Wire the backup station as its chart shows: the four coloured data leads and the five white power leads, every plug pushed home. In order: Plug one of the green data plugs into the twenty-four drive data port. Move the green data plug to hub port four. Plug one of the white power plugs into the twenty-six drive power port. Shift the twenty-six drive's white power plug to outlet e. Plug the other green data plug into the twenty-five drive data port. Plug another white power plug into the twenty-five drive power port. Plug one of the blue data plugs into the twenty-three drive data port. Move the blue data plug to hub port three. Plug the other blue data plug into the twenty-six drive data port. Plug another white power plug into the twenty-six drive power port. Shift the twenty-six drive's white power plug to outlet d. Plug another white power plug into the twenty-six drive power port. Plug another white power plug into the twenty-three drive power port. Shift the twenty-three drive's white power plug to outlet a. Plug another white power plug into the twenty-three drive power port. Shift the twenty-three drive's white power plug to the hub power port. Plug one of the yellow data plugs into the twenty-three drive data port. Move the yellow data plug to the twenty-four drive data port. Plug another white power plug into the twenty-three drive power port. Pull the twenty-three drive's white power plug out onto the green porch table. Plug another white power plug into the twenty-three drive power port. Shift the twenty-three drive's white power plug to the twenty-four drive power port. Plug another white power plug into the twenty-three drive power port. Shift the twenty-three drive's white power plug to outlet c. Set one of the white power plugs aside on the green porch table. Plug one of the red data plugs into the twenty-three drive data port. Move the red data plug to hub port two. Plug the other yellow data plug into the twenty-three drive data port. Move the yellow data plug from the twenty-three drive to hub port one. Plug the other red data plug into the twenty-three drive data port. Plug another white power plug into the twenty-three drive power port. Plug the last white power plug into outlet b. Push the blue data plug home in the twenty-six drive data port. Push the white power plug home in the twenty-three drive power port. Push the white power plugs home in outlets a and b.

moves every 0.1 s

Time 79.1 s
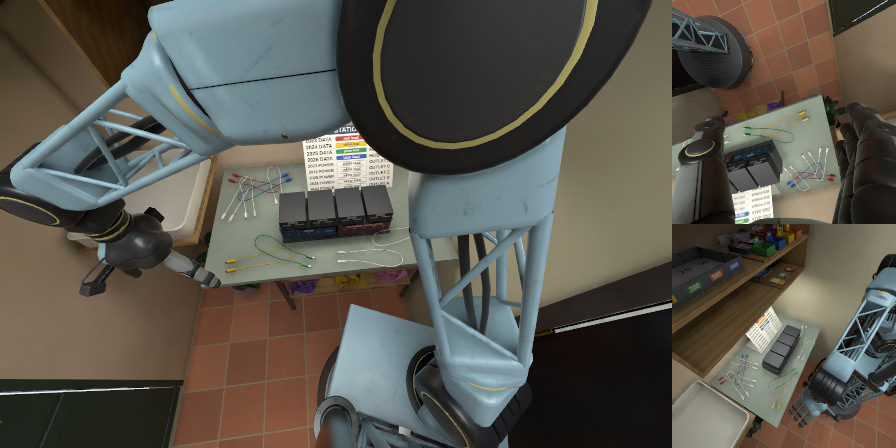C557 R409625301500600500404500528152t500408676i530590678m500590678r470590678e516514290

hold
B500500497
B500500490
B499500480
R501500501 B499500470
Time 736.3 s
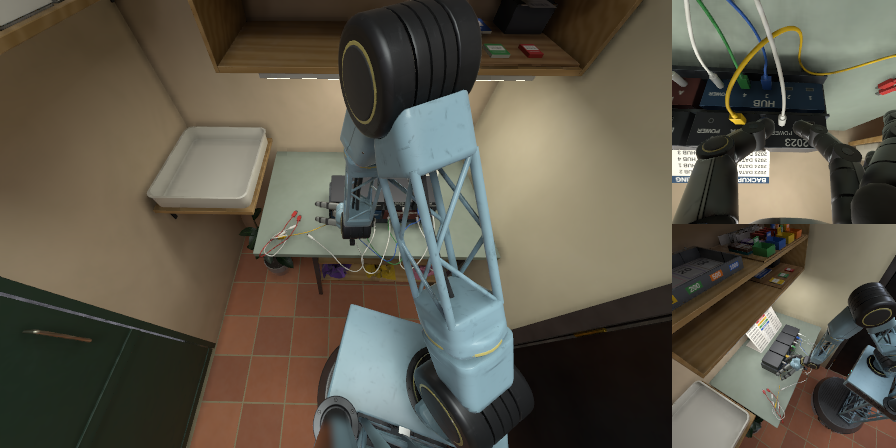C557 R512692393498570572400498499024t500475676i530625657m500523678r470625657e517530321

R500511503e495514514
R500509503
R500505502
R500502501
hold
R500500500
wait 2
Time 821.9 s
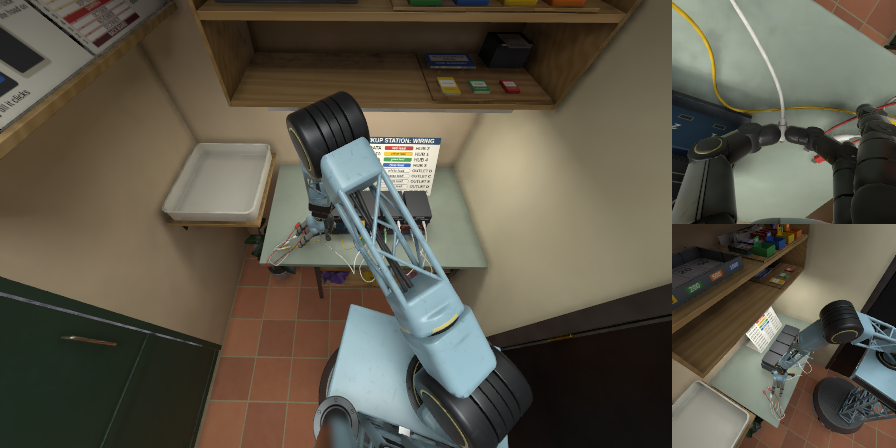C557 R480736395492599512406496466004t500484659i530602674m500511661r470597676e496564339

R501497500
hold
hold
hold
Rt500522485i500512492r500514492
Ri500516489r500518489
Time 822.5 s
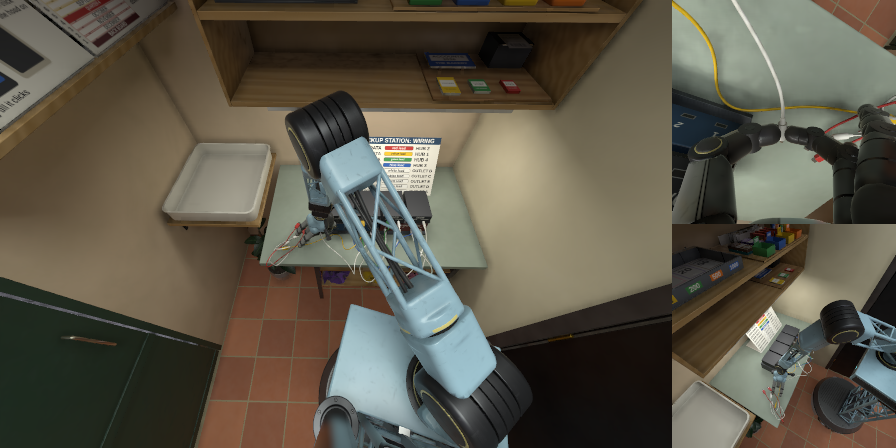C557 R480736395492599512406497466004t500484659i530606671m500511661r470603673e495564338

Ri500516489r500518489
Ri500515488r500517488
Ri500511491r500514489
hold
hold
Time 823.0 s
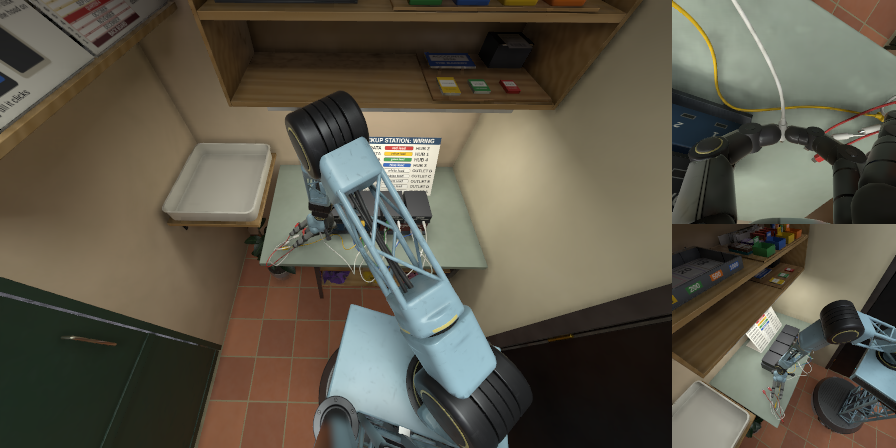C557 R480736395492599512406497466003t500484660i530626656m500511661r470625656e495564338

hold
hold
R503491493500501501500
R507481487501503502500
R514471481501506504500
R521468478501508505500
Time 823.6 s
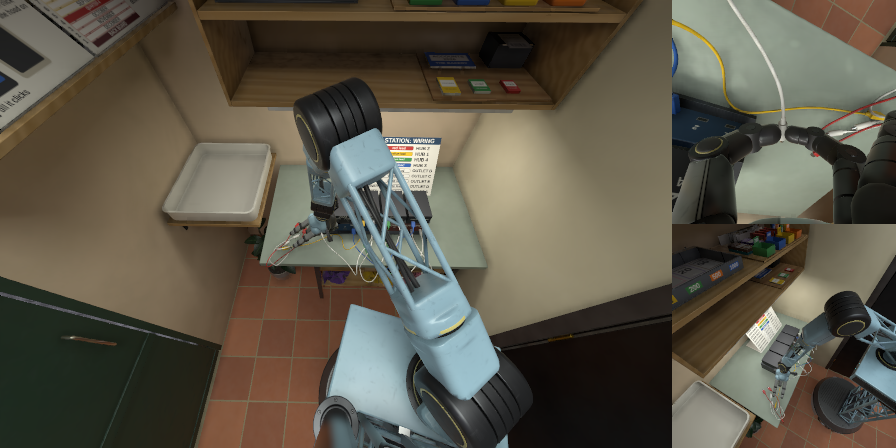C557 R482730390490599513405494470003t500484660i530626656m500511661r470626656e502556337

R535470480501511504500
R547475484501513503500
R552481488501514502500
R550486494501514500500
R540496503501513499500
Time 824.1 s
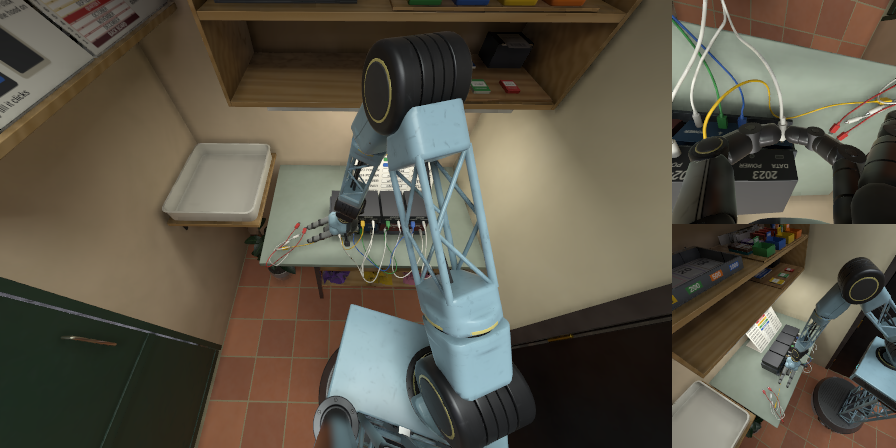C557 R504718383489598519401491491003t500484660i530626656m500511661r470626656e527541336

R527506513501511499500
R515513520
R506514519500502500500
R500509511
R500504504
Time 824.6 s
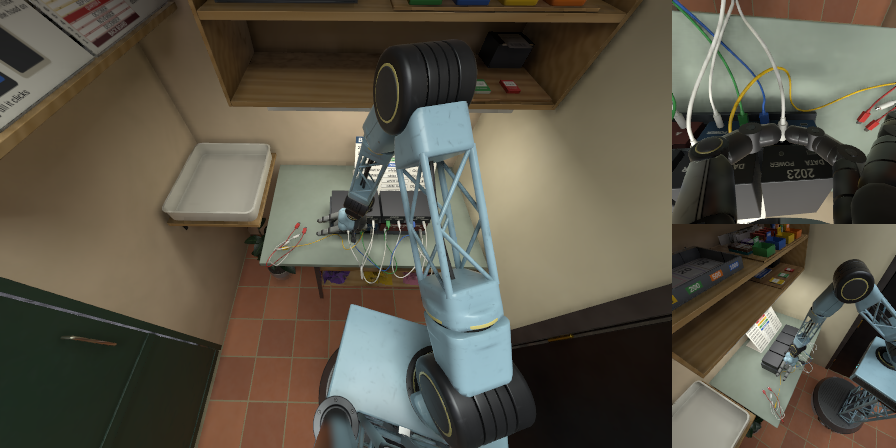C557 R512723390492597521400491502003t500484660i530626656m500511661r470626656e530546341

R500500501
hold
hold
hold
R501498509502501500500
R501497517503501500500
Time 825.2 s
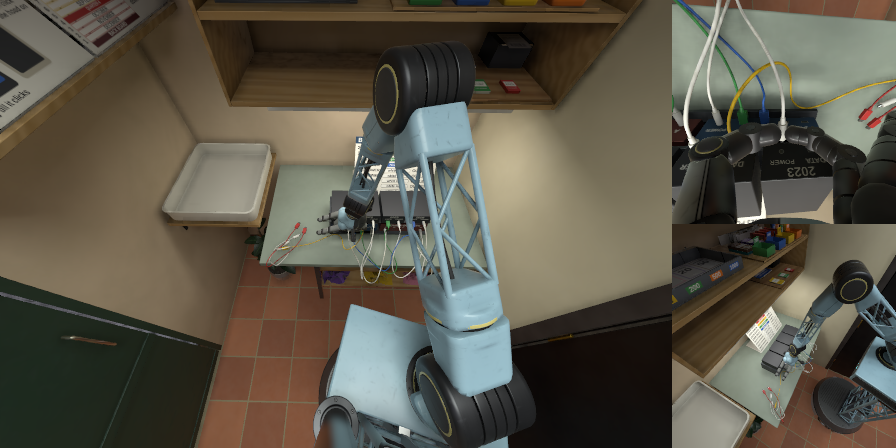C557 R512722393492597523400491502003t500484660i530626656m500511661r470626656e530546342

R501498515
hold
hold
hold
hold
hold
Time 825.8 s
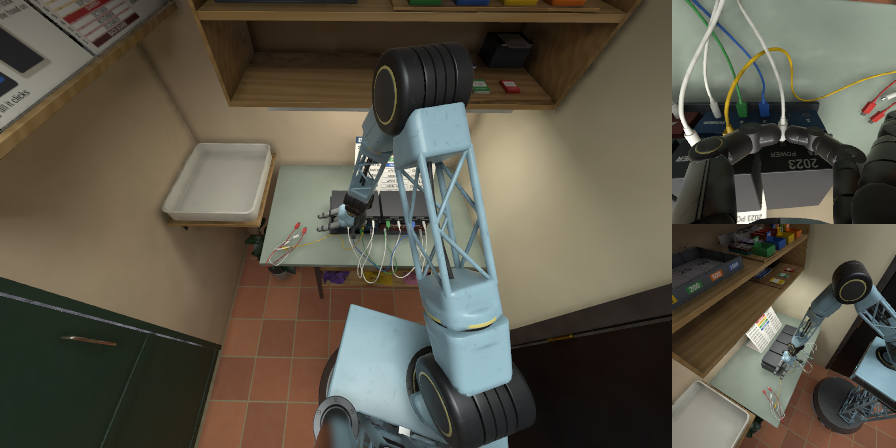C557 R512722395492597523400491502003t500484660i530626656m500511661r470626656e530547342

R500500501
R499500502
R499500504
R500500505499500499500
R500500505
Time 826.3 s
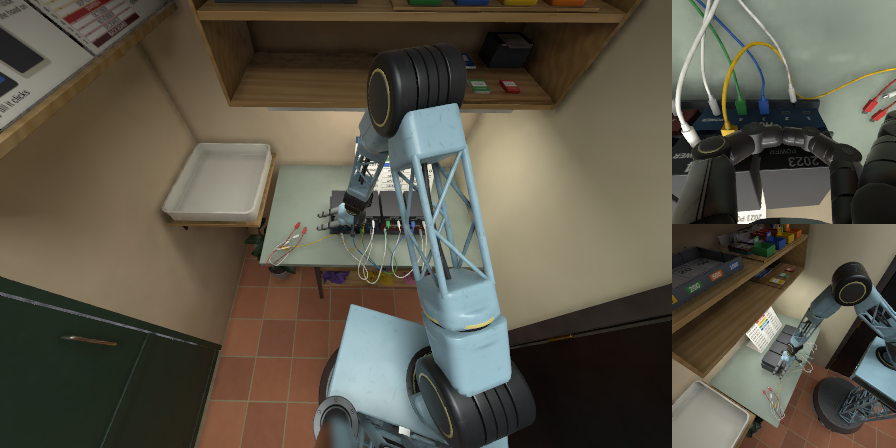C557 R512722397492597523400492502000t500488657i530626656m500505657r470626656e528547342

R500500504500500500500
R501500504
hold
hold
hold
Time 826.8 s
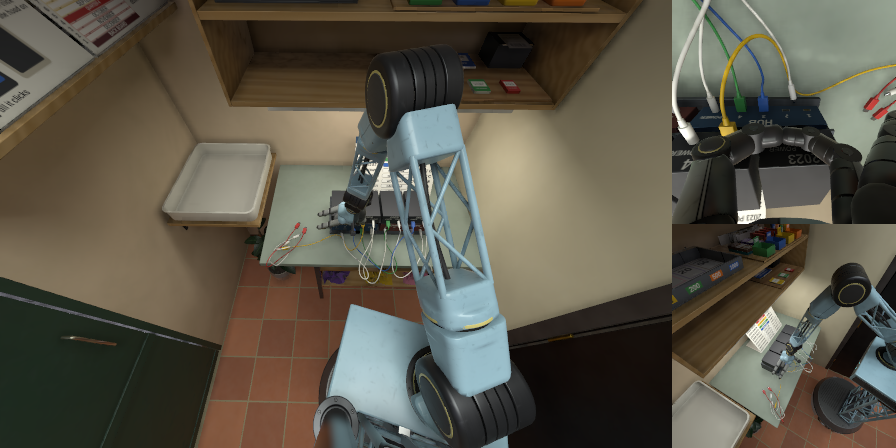C557 R512722398492597523400491502000t500489657i530626656m500505657r470626656e528548342

hold
hold
R497498494499497499500t500505497i500499501m500486491r500499501
R495496487497494498500t500494501m500510503
R493495480496492497500t500490501m500514503
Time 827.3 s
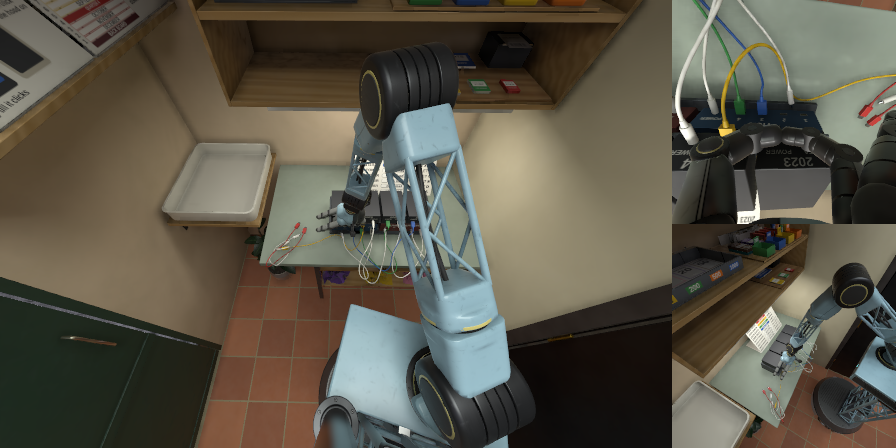C557 R511721395493598520400493497000t500486657i530625656m500507658r470625657e525547340

R493496475495490497500t500488501m500518503
R496501470493488496500t500489500m500514501
R499505467492487496500t500493500m500507500
R501508467493488495500t500497500
R502508469493489496500
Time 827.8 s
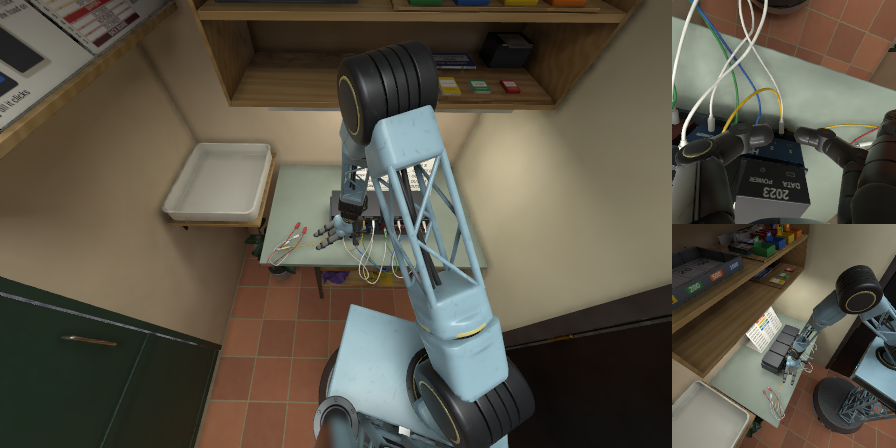C557 R509723379496600508403498476026t500474657i530625656m500523660r470625657e516545336

R503507473494490497500
R504507477495492497500t500501500e487504497
R503506482496493498500
R500504486496495498500m500499500
R501502492498497499500
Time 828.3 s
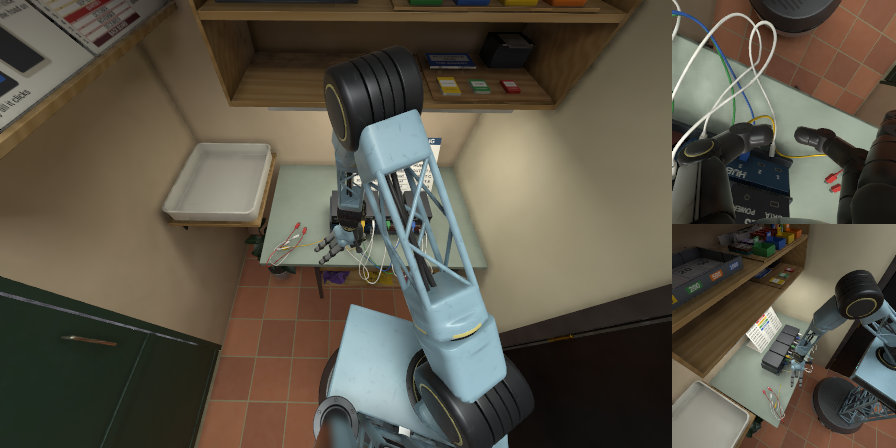C557 R511726369500600500407500464025t500475657i530625657m500523660r470625657e512547335

hold
hold
hold
hold
R511506498499507500500t500503500m500498500
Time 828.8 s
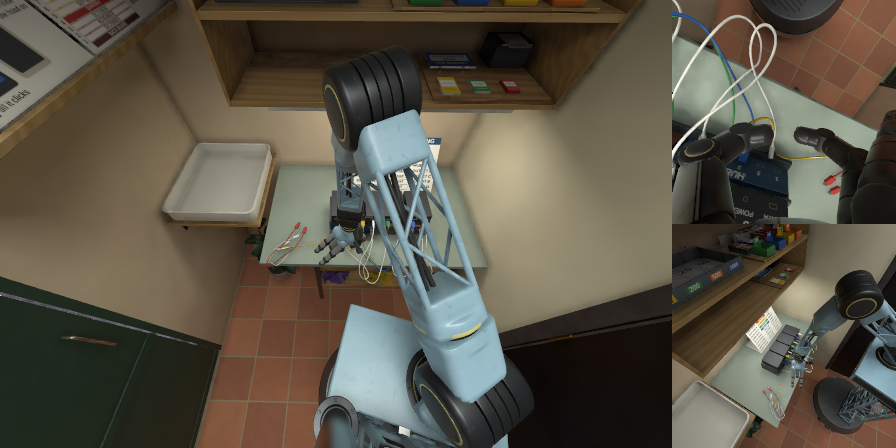C557 R511726369500600500407500464024t500475657i530625657m500522660r470625657e511547335

R521512496499514500500t500503499i500498501m500495498r500499501
R528516494500517499500t500501500i500499500m500499500r500499500
R525515494500516499500t500501500m500497499
R516509496500510500500t500505498i500495504m500492497r500497502
Rt500499500i500501500m500500501r500503497
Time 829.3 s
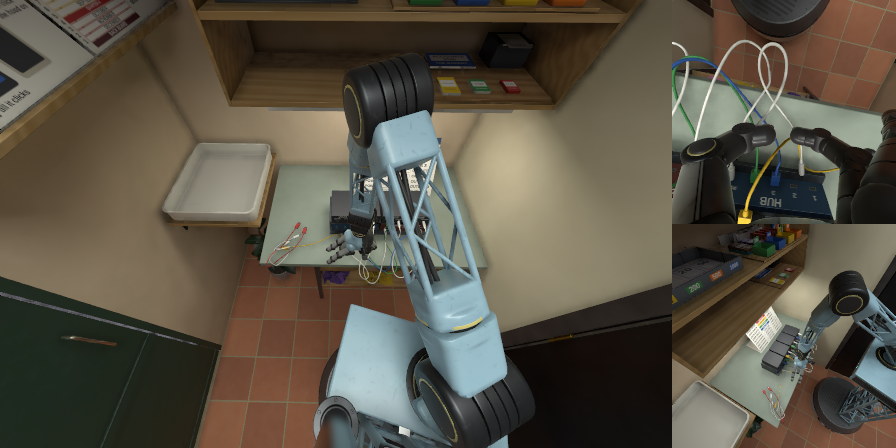C557 R522732367500600500401500487014t500479657i530622659m500516658r470618663e518551341

Rt500500501r500505496
R499500499500500500500i500503498m500505502r500505496
Rr500505496
R500502500r500504496
R500504500
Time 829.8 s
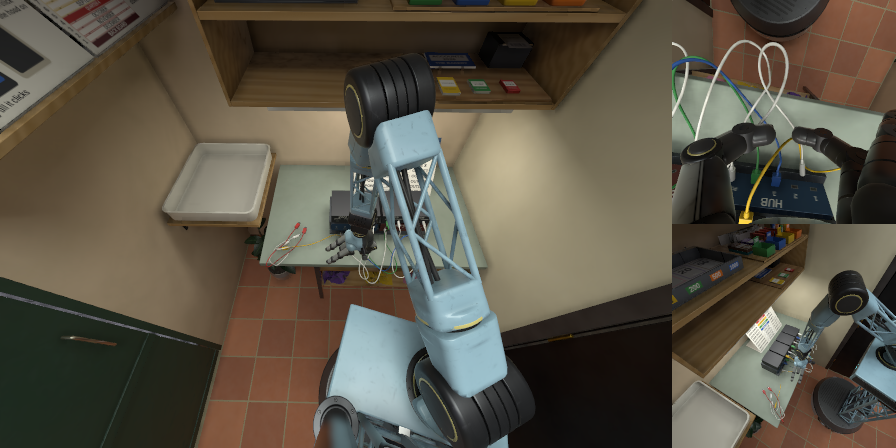C557 R521733367500600500401500488019t500478658i530625657m500520660r470622659e519551342

R500506499r500503497
R500506500r500504496
R500506500
R500506500
R500506500r500503497
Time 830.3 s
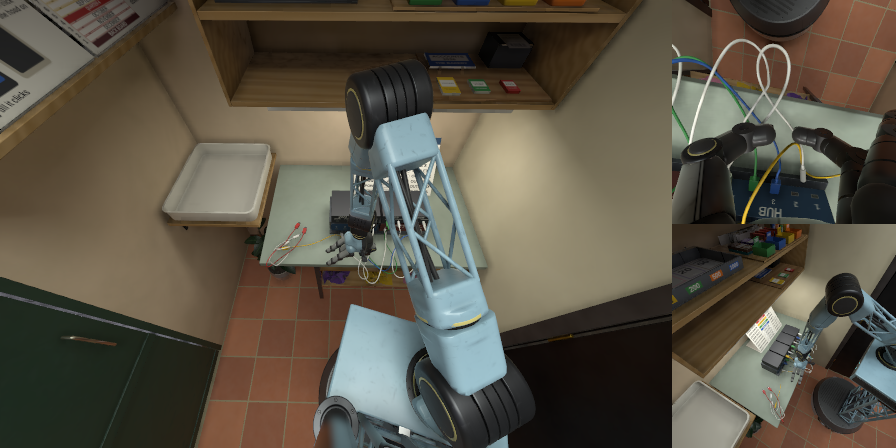C557 R521736366500600499401500488019t500478658i530625657m500520660r470622660e520554344

R500506500
R500506500
R500506500
R500505500r500503497
R500505499
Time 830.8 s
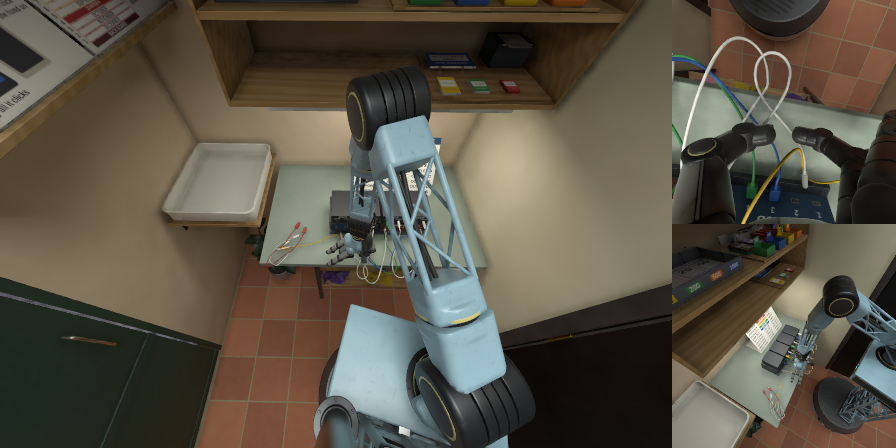C557 R521739366500600499401500487019t500478658i530625657m500520660r470620661e520557346

R500506499
R501506500r500503497
R501506500
R500506500r500503497
R500506499r500503497
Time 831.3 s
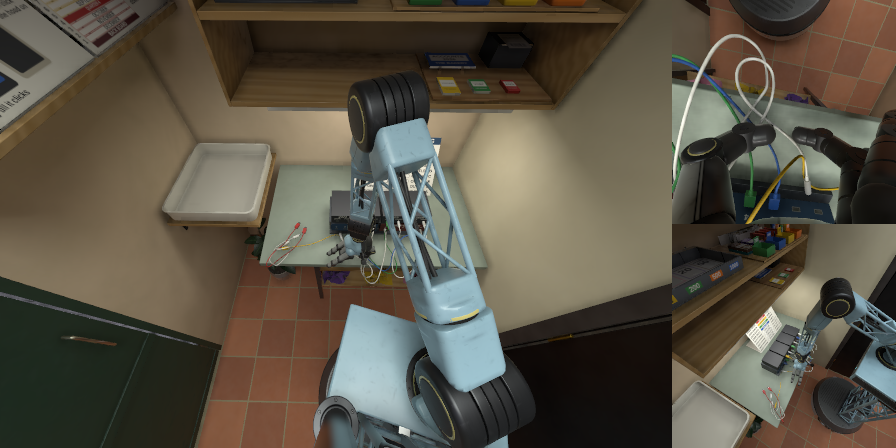C557 R521742366500600499401500487019t500478658i530625657m500520660r470618663e521559348

R500505500r500503497
R500505500r500503497
R500505500
R500505499r500505496
R500505500r500506495
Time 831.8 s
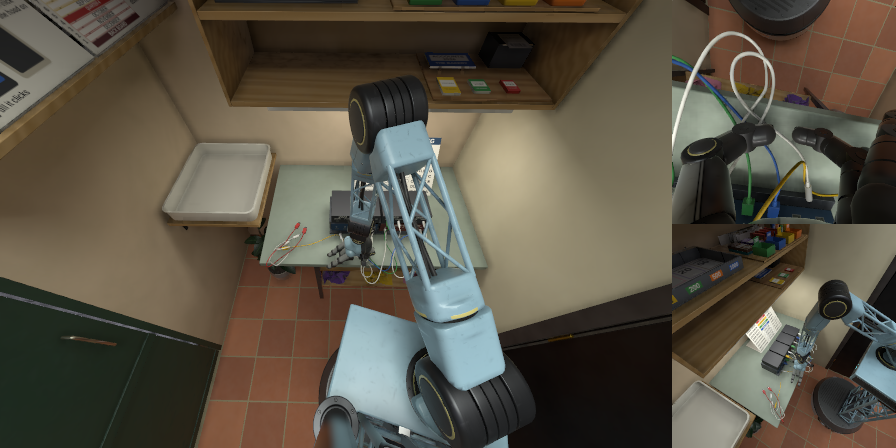C557 R521745366500600499401500487019t500478658i530625657m500520660r470617664e521562350

R500505500
R500505500t500500499r500505496
R500505500r500505496
R500505500r500505496
R500505499r500503497
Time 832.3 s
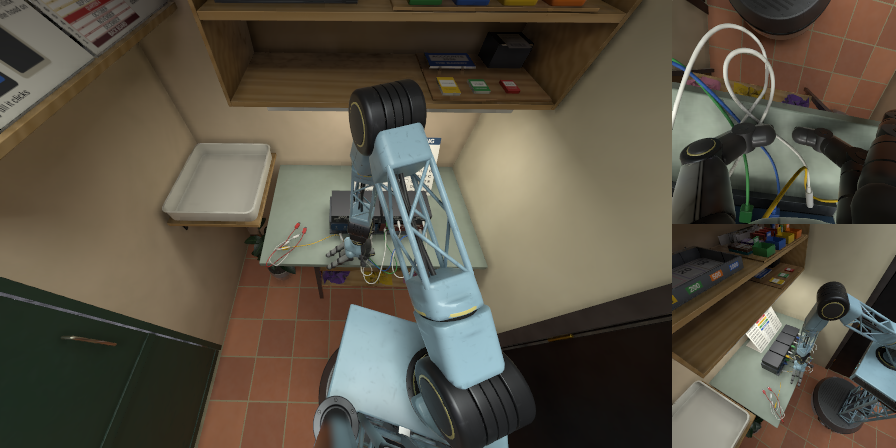C557 R521747367501600500401501487019t500478657i530625657m500520660r470623659e522564351

R500505499
R500499500t500500501
Rt500500502
hold
hold
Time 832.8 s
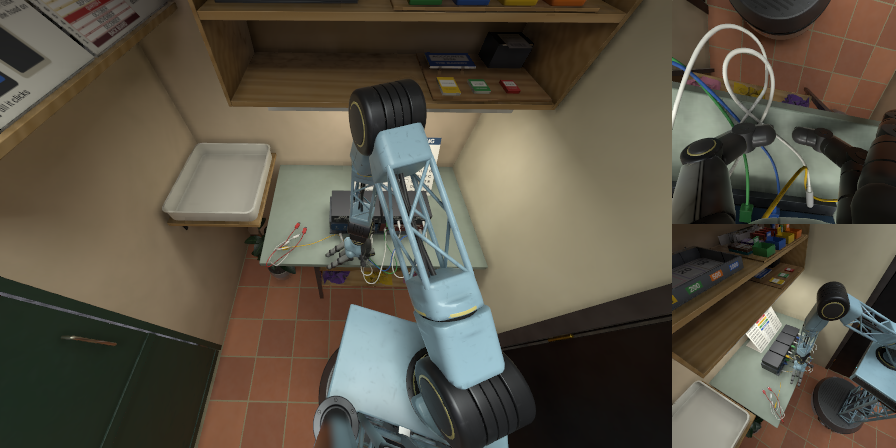C557 R521747367501600500401501487019t500478657i530625657m500520660r470624657e522564351

Rt500500501
hold
R500499499t500500501
R500495499
R499493501501497501500
R498495507501489501500
R497498511500483501500
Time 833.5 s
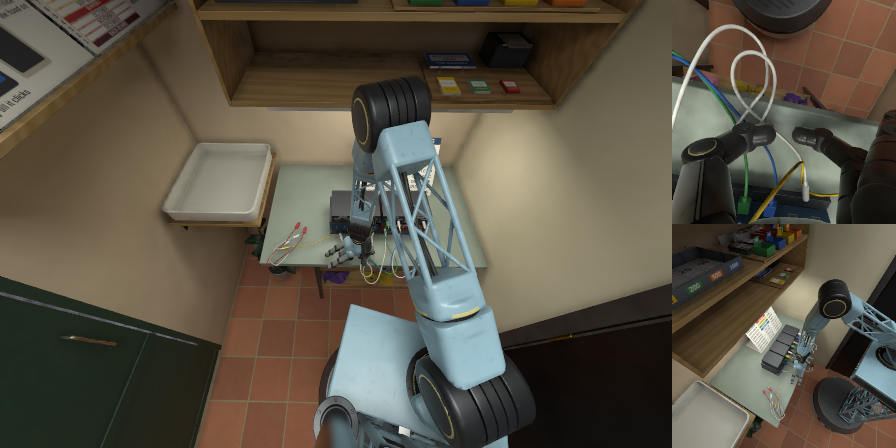C557 R521745368500600500402500481019t500478658i530625657m500520660r470624657e523562351

R496500513500481500500
R497500511501484500500t500500499
hold
R500499502500498500500
hold
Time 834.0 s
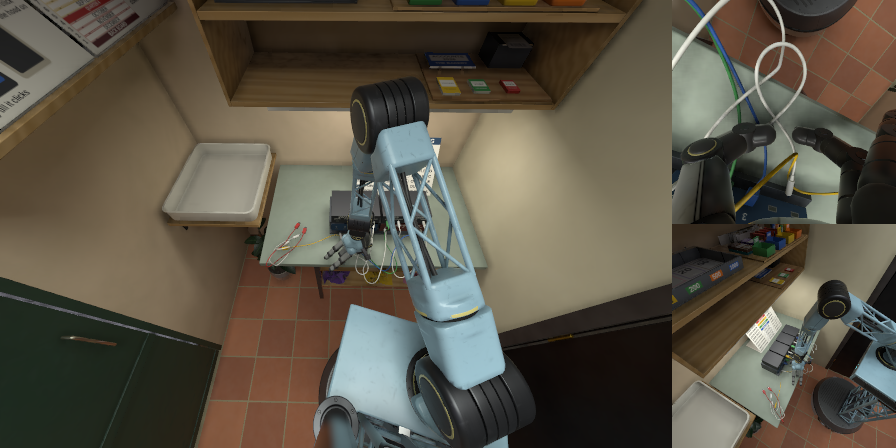C557 R520745372500600501408500461019t500478658i530625657m500520660r470624657e522563350

hold
hold
hold
R500501500
R499502500
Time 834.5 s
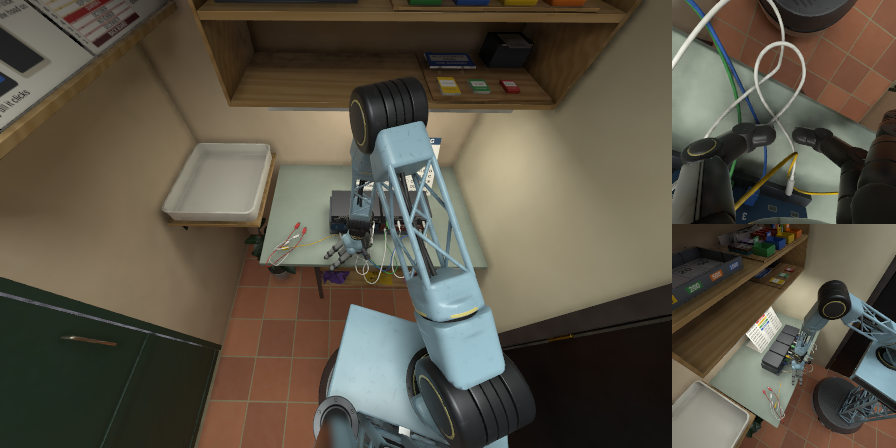C557 R520745372500600500408500461019t500478658i530625657m500520660r470624657e522563351

R500503501
R500504500
R500505500
R500505500
R500505500499500500500
